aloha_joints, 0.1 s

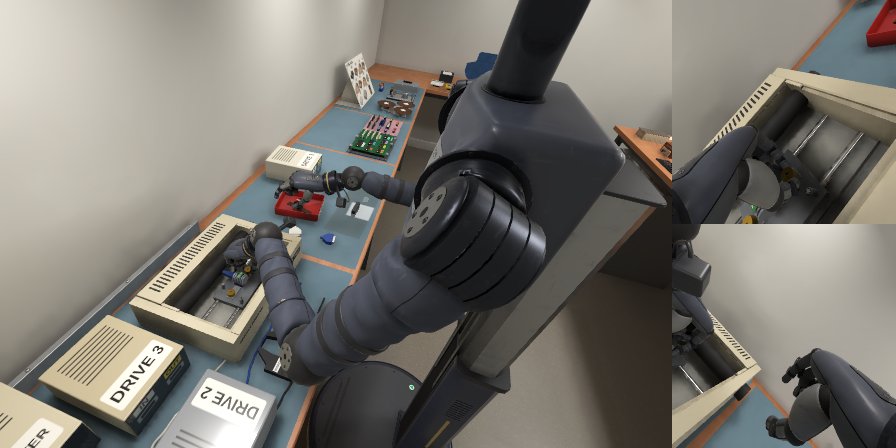R joints -15 21 -2 114 32 -26 -18, 503 -229 180, 56 10 -82, 77 31 56, 32, tips 15 15 124, 15 79 125, 6 43 74, -10 41 66, -21 39 59. L joints 24 6 -52 80 0 -61 38, 525 -27 61, 0 0 -100, -96 27 0, 7, tips 19 -30 124, 16 -60 126, 6 -45 69, -10 -42 62, -22 -41 56. Torso joints 864. Base. Camera 130 491 764, 21 -74 -63, -93 -35 10
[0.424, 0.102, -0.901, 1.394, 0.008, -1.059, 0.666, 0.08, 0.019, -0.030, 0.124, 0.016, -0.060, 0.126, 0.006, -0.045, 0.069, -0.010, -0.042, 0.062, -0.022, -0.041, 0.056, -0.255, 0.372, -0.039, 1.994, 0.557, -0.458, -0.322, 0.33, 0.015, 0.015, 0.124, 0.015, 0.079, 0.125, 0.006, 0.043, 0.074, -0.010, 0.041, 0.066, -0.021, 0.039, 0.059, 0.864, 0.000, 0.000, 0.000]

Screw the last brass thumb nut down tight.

[0.424, 0.103, -0.900, 1.395, 0.008, -1.060, 0.666, 0.00, 0.015, -0.046, 0.120, 0.019, -0.044, 0.121, 0.006, -0.045, 0.069, -0.010, -0.042, 0.062, -0.022, -0.041, 0.056, -0.255, 0.371, -0.039, 1.994, 0.556, -0.459, -0.322, 0.33, 0.015, 0.015, 0.124, 0.015, 0.079, 0.125, 0.006, 0.043, 0.074, -0.010, 0.040, 0.066, -0.021, 0.039, 0.059, 0.864, 0.000, 0.000, 0.000]
